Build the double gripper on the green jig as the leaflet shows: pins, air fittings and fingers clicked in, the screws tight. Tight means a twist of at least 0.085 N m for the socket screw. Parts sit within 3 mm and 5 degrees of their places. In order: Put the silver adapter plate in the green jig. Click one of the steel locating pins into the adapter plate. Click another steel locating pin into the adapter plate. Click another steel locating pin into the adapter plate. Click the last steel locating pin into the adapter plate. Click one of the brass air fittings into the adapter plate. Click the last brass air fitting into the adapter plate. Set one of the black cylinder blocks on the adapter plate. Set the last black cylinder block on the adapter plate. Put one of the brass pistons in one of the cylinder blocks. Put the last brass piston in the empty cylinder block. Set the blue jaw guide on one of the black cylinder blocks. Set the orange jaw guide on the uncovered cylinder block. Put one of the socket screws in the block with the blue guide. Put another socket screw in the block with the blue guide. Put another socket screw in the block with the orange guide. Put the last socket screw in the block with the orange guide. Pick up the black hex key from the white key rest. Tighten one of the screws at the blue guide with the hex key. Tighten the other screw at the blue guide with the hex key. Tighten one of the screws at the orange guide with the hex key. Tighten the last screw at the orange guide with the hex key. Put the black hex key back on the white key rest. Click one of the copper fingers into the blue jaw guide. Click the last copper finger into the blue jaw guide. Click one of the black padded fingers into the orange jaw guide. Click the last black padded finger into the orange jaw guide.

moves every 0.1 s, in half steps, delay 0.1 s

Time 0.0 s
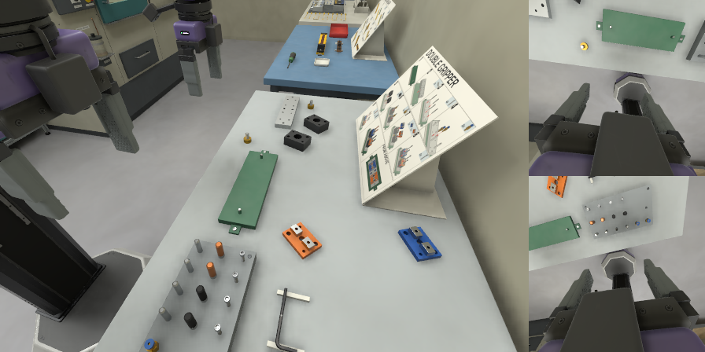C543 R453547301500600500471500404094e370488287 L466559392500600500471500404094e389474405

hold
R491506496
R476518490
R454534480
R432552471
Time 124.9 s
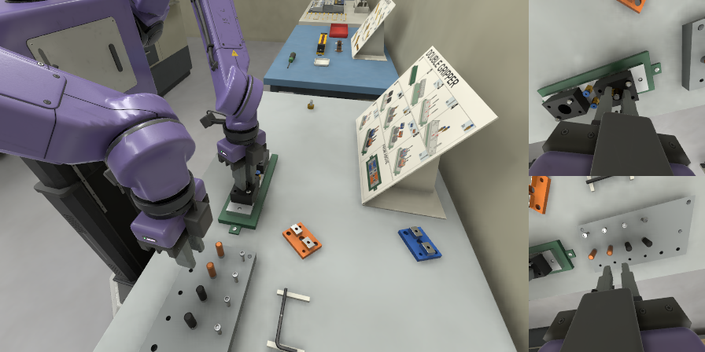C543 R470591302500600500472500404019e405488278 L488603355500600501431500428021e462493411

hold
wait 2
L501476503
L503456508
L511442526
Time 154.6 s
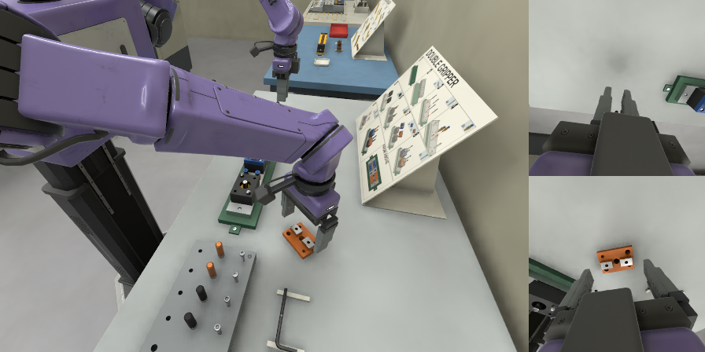C543 R519608325499600500554500416092e451517294 L515591442500600500472500404021e459479467

hold
hold
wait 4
R502512501
R504526501
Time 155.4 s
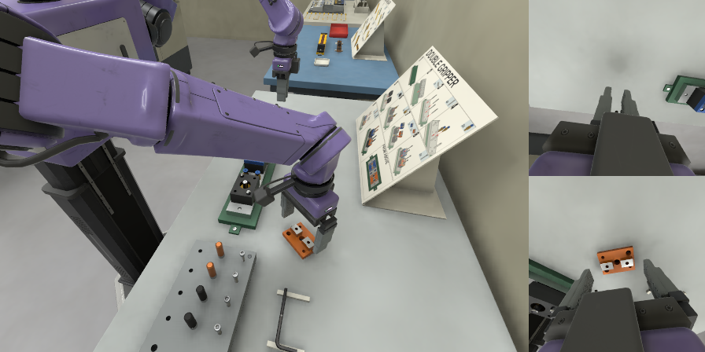C543 R519609325500600500554500416092e451517294 L515591442500600500472500404021e459479467

R502540501
R502544501
R500540500
R500530500
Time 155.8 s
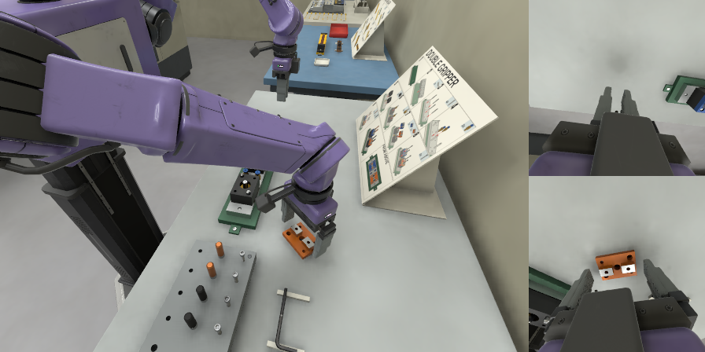C543 R520614325500600500554500416092e452520295 L515591442500600500472500404021e459479467

R500516500
R500508500
hold
R500500500500500500460
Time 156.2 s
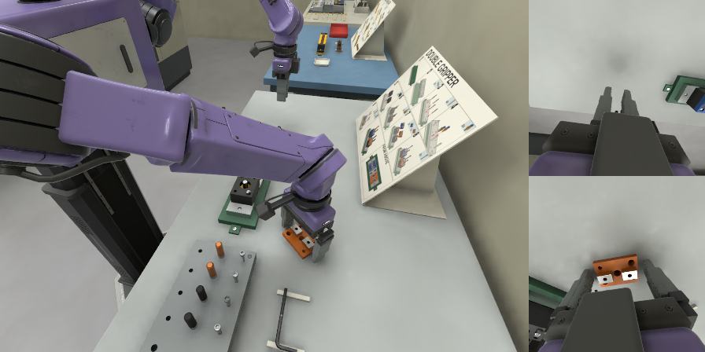C543 R520618325500600500554500416092e453523295 L515591442500600500472500404021e459479467

R500500500500500500460
R500498500500500500460
R500498500500500500490
R500498500500500500490
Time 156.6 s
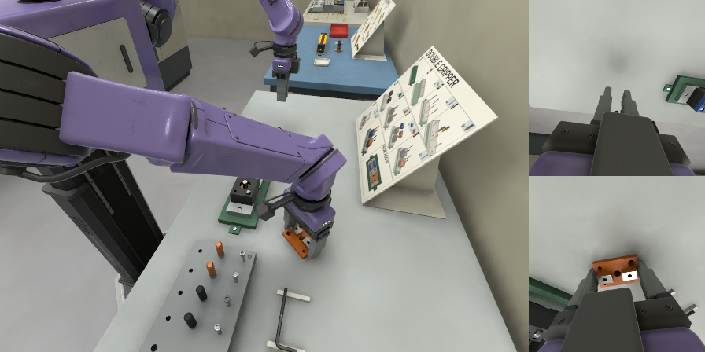C543 R520618325500600500554500416071e453523295 L515591442500600500472500404021e459479467

R500498500500500500490
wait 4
R500480500
R500460500
R500438500
R497426503500502500500e484462491
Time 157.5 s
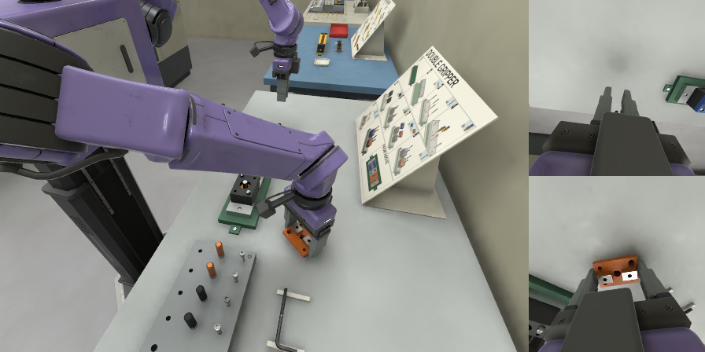C543 R520616325500600500554500416071e452521295 L515591442500600500472500404021e459479467

R488422508500508500500e482456491
R478424517500516500500e479450494
R459438538500530500500e477440504
R438452557499544502500e477434514
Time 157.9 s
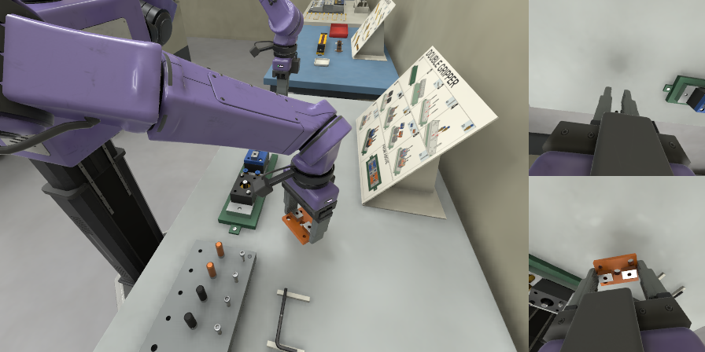C543 R518603327500600500550500414071e449513294 L515591442500600500472500404021e459479467

R421464574499556502500e475428525
R412470581499564502500e473426535
R408474584500568500500
R410476580502566501500
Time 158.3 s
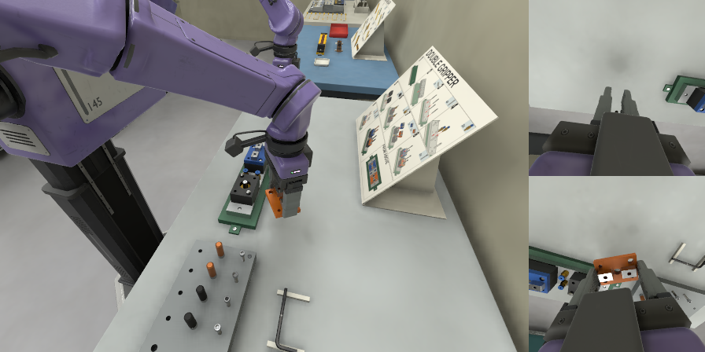C543 R507596338500600500523500403071e445501297 L515591442500600500472500404021e459479467

R417480572502560501500
R430486562501550503500
R447504546499538502500
R466524532499526502500
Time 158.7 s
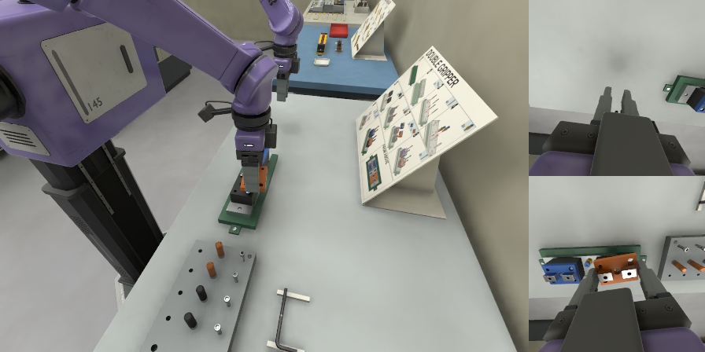C543 R492592352500600500484500401071e439488308 L515591442500600500472500404021e459479467

R483534517e510506517
R493534508502506501500
R497522503
hold
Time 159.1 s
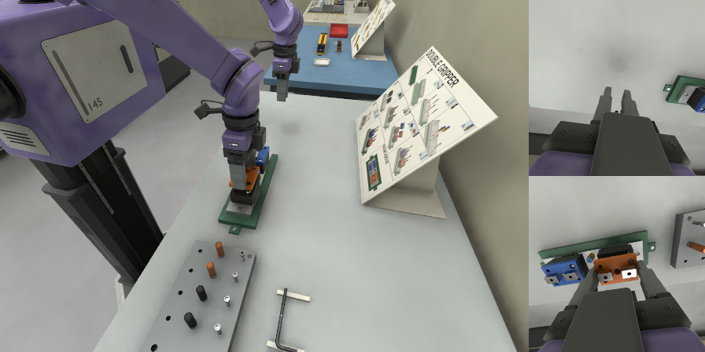C543 R488598355500600500476500403071e441490310 L515591442500600500472500404021e459479467

hold
hold
R500500500
hold
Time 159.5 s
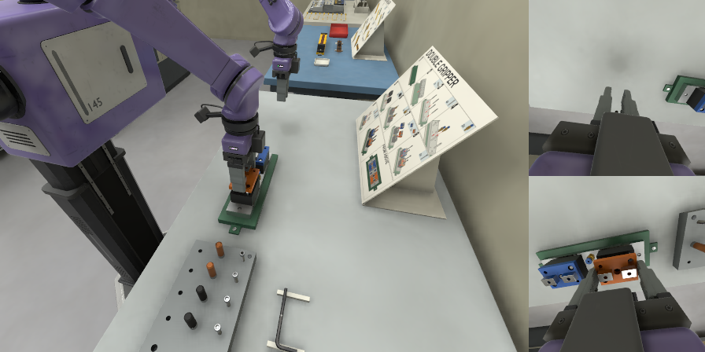C543 R488598355500600500476500403071e441490310 L515591442500600500472500404021e459479467

hold
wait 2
R500502500
R501508498
R501512498
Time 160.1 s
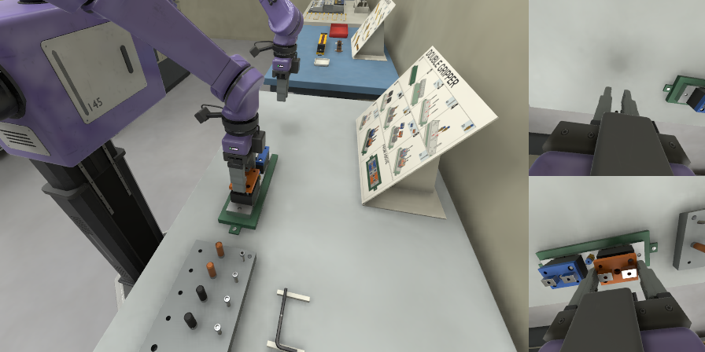C543 R488599355500600500476500403071e441490310 L515591442500600500472500404021e459479467

R501512498
hold
hold
hold
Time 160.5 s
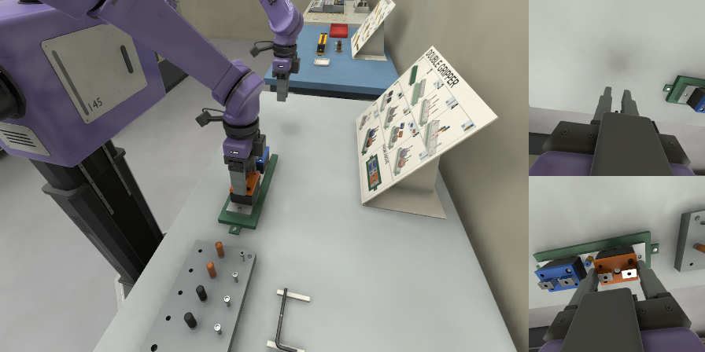C543 R488601355500600500476500403071e442491311 L515591442500600500472500404021e459479467

R500504500
R500508500
hold
hold
R500502500
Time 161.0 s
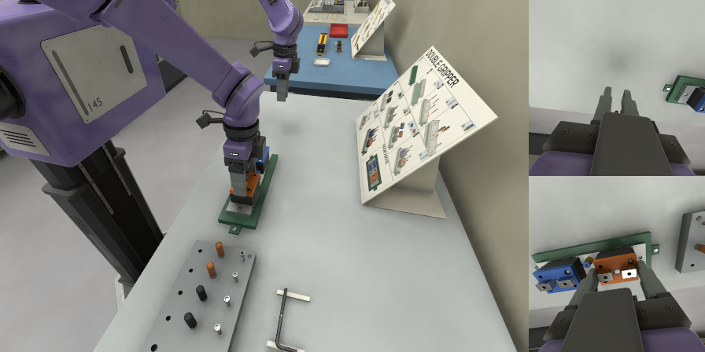C543 R488602355500600500476500403071e443491311 L515591442500600500472500404021e459479467

hold
hold
R500502500500500500517
hold
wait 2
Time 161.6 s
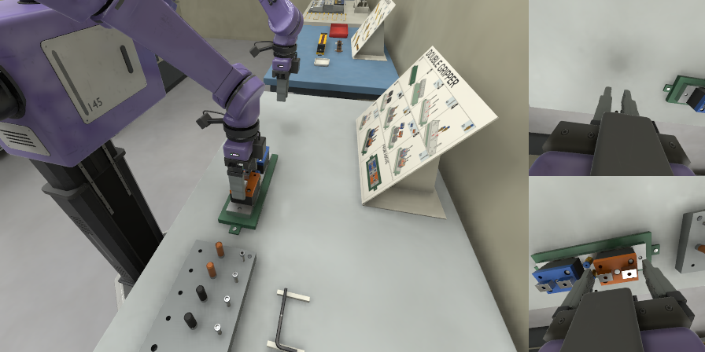C543 R488602355499600500476500403088e443492311 L515591442500600500472500404021e459479467

hold
hold
R499478497
R500456496
R502436479
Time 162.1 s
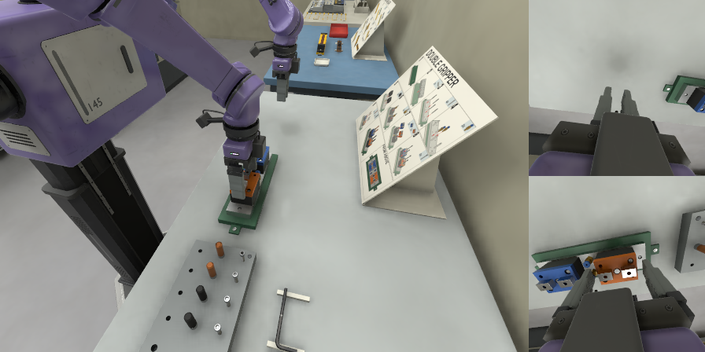C543 R488600354499600500476500403088e442491311 L515591442500600500472500404021e459479467

R502436458498500499460
R504452424498500499460e464486440
R506474395500500500460
R507490374
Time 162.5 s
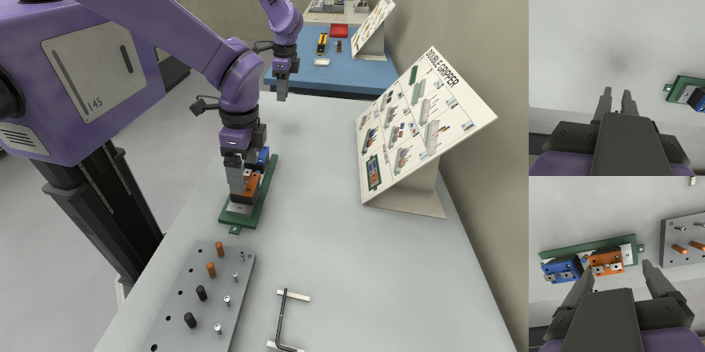C543 R489590346500600500476500403088e436487305 L515591442500600500472500404021e459479467

R509498364500500500460
R509502366497500501472e463516425
R507506374
R506522395
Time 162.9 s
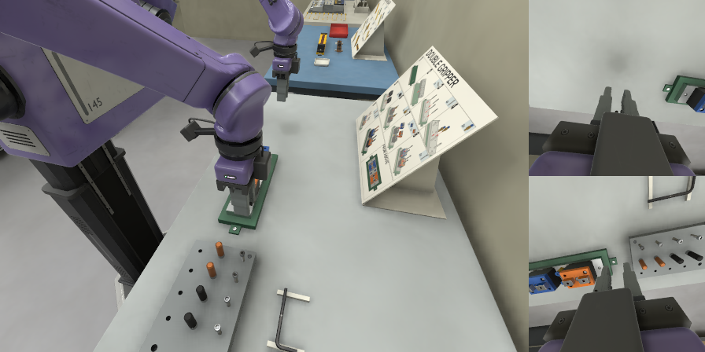C543 R491590321500600500476500403024e428489288 L515591442500600500472500404021e459479467

R504538420
R502546451500500500500
R501542477
R500526494
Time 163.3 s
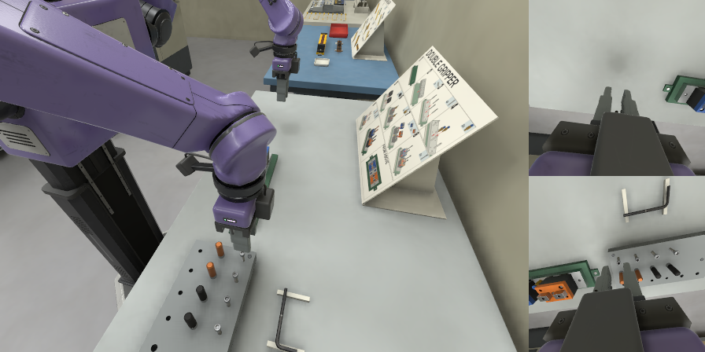C543 R491597310500600500476500403024e428493283 L515591441500600500472500404021e459479467

hold
hold
hold
R500500500
hold
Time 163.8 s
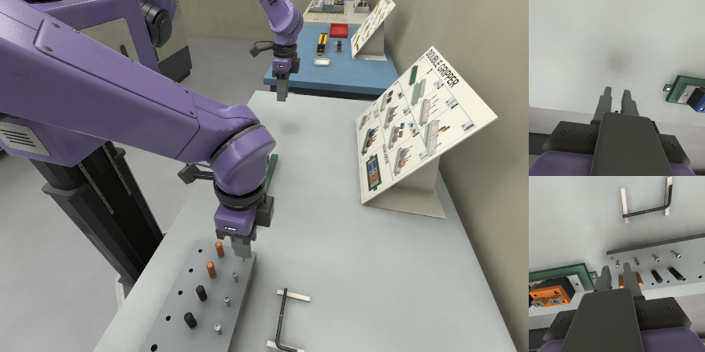C543 R491598310500600500476500403024e429494284 L515591442500600500472500404021e459479467

hold
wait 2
R500520500
R502538501
R502548501e522524500
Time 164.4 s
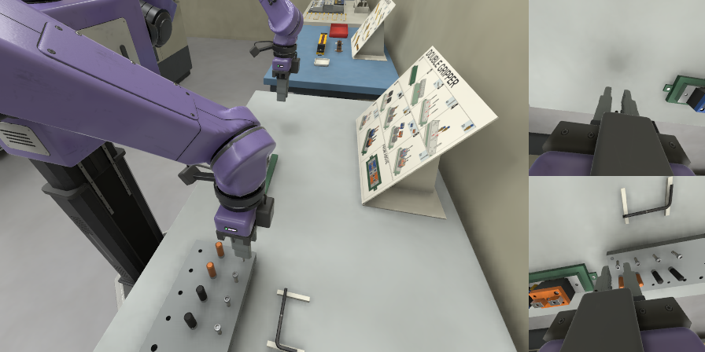C543 R491601310500600500476500403024e430495284 L515591442500600500472500404021e459479467

R502544501e520522499
R500528500e512516498
hold
hold
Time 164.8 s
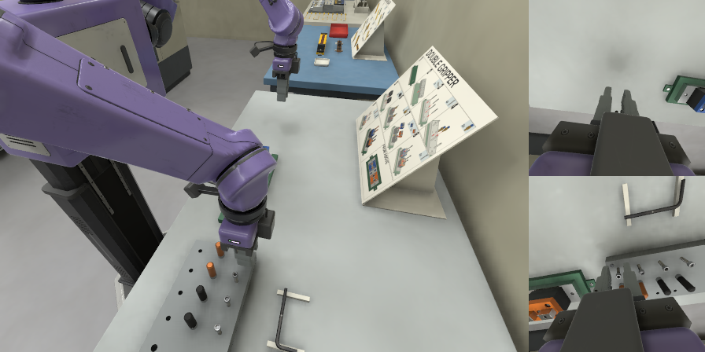C543 R491607310500600500476500403024e433498284 L515591442500600500472500404021e459479467

R500500500500500500476
R500500500
hold
hold
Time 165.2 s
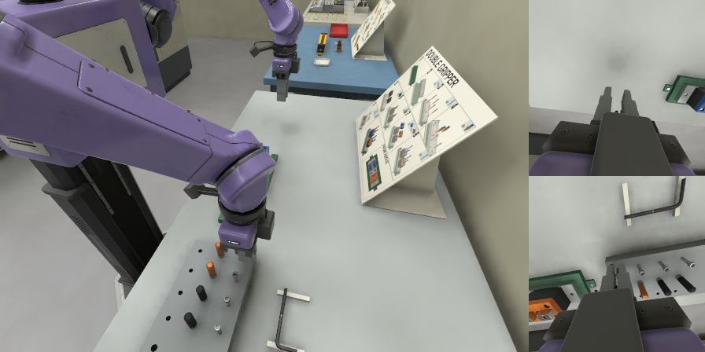C543 R491607310500600500476500403008e433498284 L515591442500600500472500404021e459479467

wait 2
R500478500
R500456500
R500432500
R499422502e465468495
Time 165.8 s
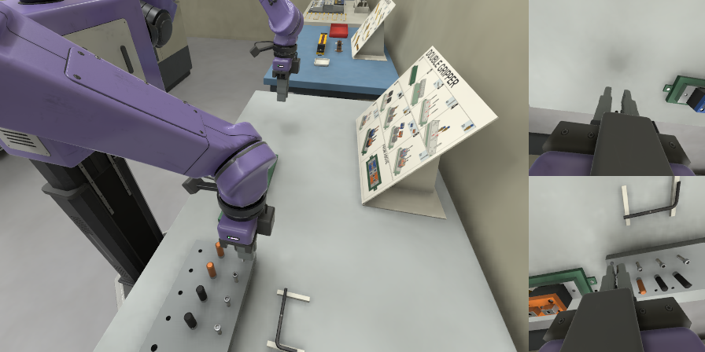C543 R491603310500600500476500403008e432496284 L515591442500600500472500404021e459479467

R499416502e463470496
R500416504e464470499
R503420519e473470509
R506428539e487472521
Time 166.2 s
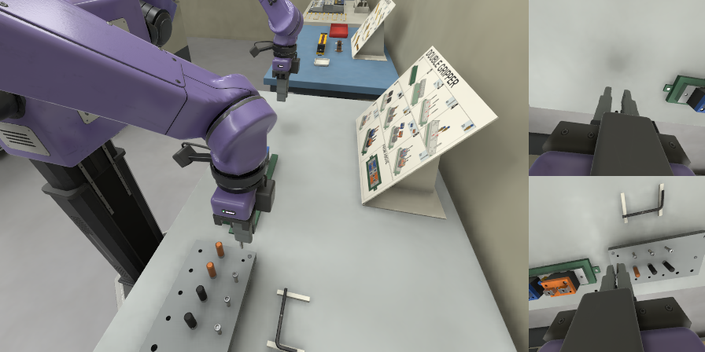C543 R491587311500600500476500403008e424490284 L515591442500600500472500404021e459479467

R510450571e512476541
R517472604e533482558
R519490624500500500500e546486572
R521498636e550492578
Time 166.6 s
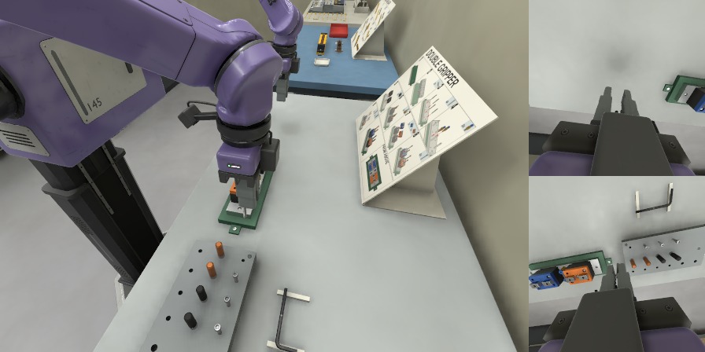C543 R493580323500600500476499403008e426487289 L515591442500600500472500404021e459479467

R520500637e551498583
R520500639e548504586
R520500639e546508590
R520500637e543514592
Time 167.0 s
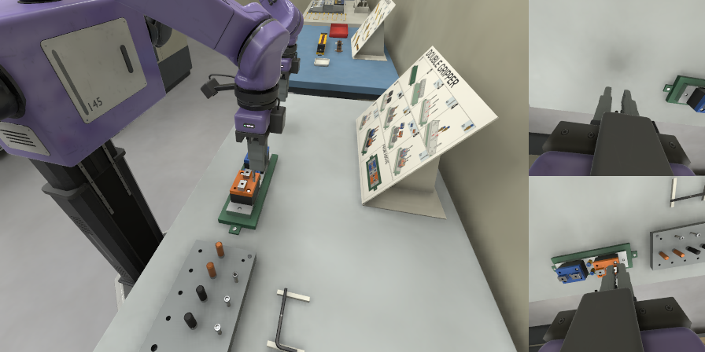C543 R497580350500600499476499403008e437486307 L515591442500600500472500404021e459479467

R520502637e540520594
R520502637e536526594
R520502633e533530591
R518506621e529534585
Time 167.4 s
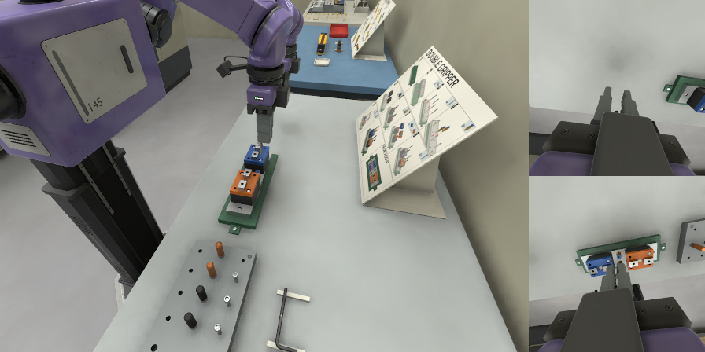C543 R500580370499600499476499403008e442489320 L515591442500600500472500404021e459479467

R515522592
R512538563
R506544533
R504540512
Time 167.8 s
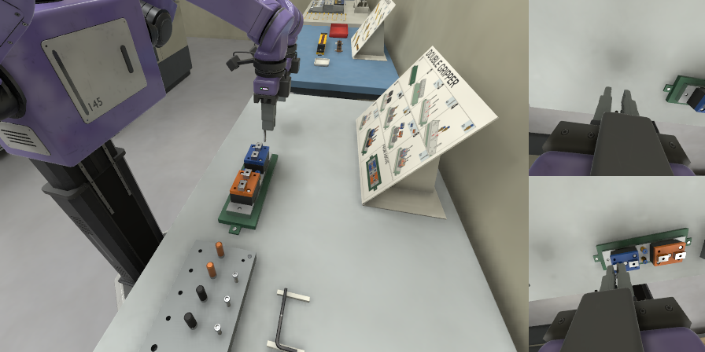C543 R503584386499600499476499403008e447495332 L515591442500600500472500404021e459479467

R502526501
hold
R500504500
hold
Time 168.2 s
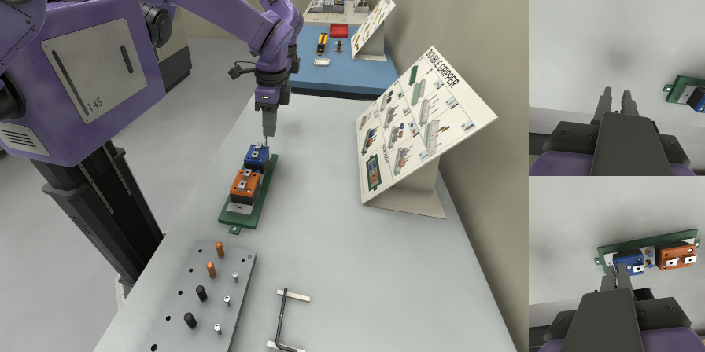C543 R503589386500600500476500403008e448497334 L515591442500600500472500404021e459479467

hold
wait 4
R497504501
R495508502502500501500
R495512502
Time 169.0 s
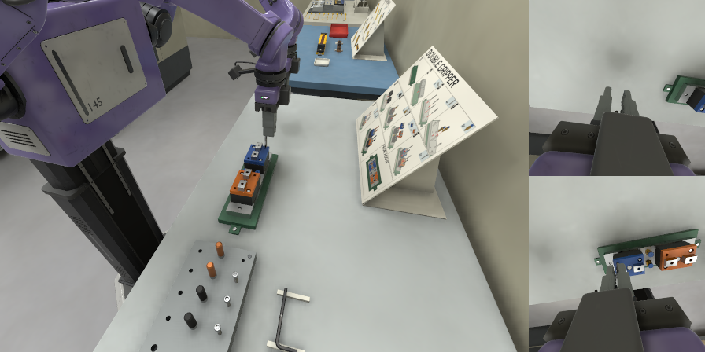C543 R503589387500600500476500403008e448498335 L515591442500600500472500404021e459479467

R497516501
R498524499e513516490
R499534497e519526484
R501540498
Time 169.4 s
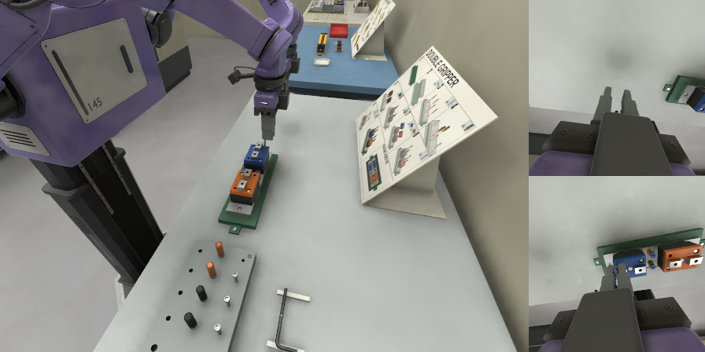C543 R502592387500600501476500403008e449499334 L515591442500600500472500404021e459479467

R500542500
R500536500
R500526500
hold
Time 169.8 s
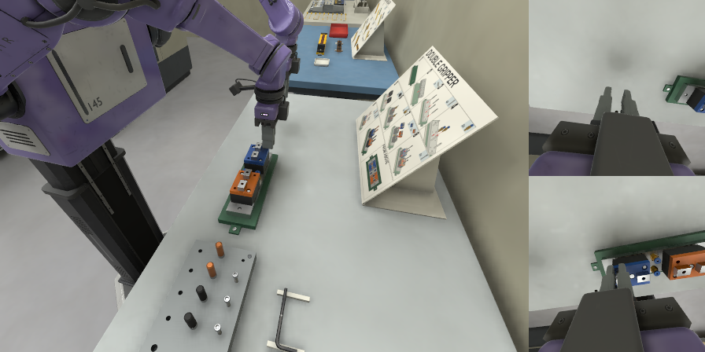C543 R503600387499600501476500403008e452504334 L515591442500600500472500404021e459479467

R500506500
hold
hold
hold
R500500500500500500512
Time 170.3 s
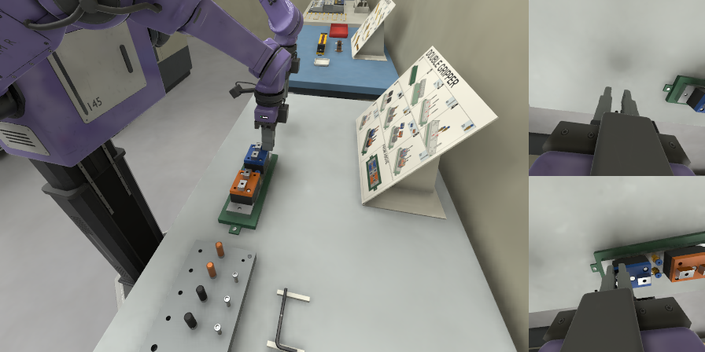C543 R503600387500600501476500403008e452504334 L515591442500600500472500404021e459479467

hold
hold
hold
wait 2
R499480497
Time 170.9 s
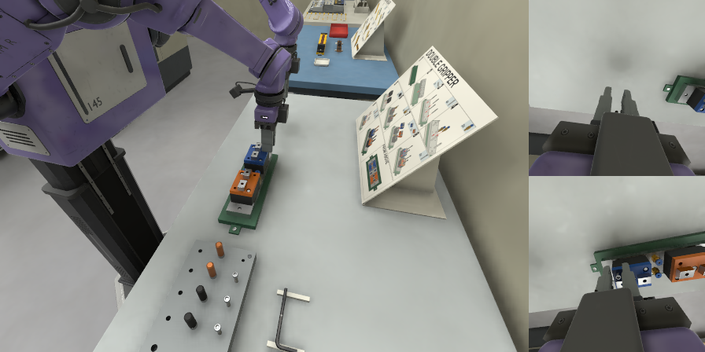C543 R503600387500600501476500403020e452504334 L515591442500600500472500404021e459479467

R499458493
R494442476
R489444452502500501504e477458450
R481460419e475458428
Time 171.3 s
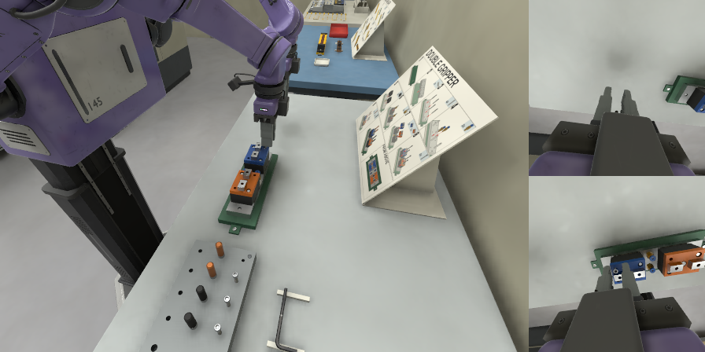C543 R502594385500600501476501403020e450500332 L515591442500600500472500404021e459479467

R477478392500500500500e472462413
R473492375e468466408
R472498370e464470406
R470500370e461476409
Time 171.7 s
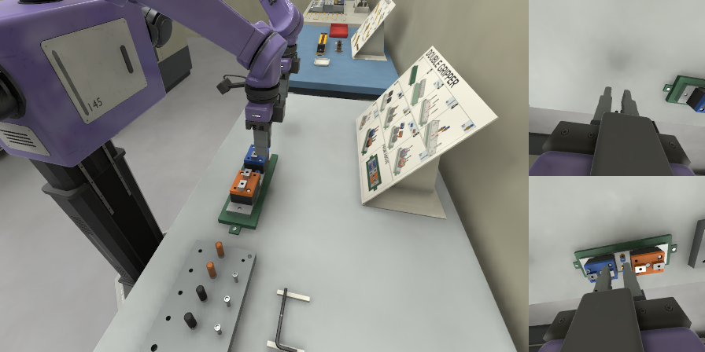C543 R498589364500600501476501403024e444492315 L515591442500600500472500404021e459479467

R470500370e457482409
R470502370e453486412
R471502368e449492413
R471502368497500501500e445496416
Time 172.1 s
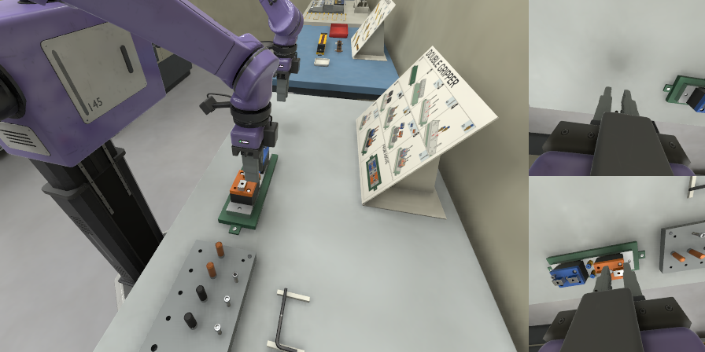C543 R494589345500600501476501403024e438490303 L515591442500600500472500404021e459479467

R471500368e443500417
R471500368e439504420
R471502368e438508423
R471508374e441514431
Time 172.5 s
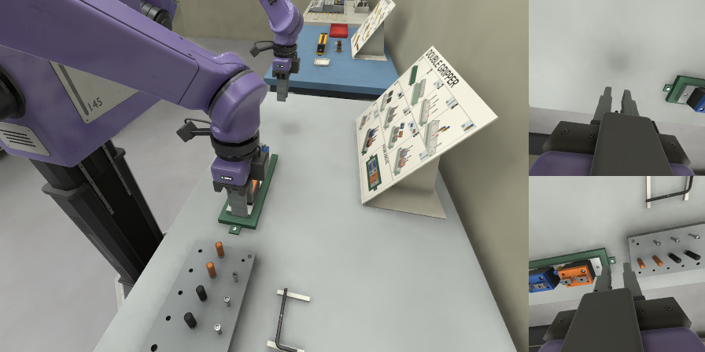C543 R489589323501600501476501403024e428489288 L515591442500600500472500404021e459479467

R473514384e448518441
R479532408e468524455
R487552436e493528469
R493570465e517530485
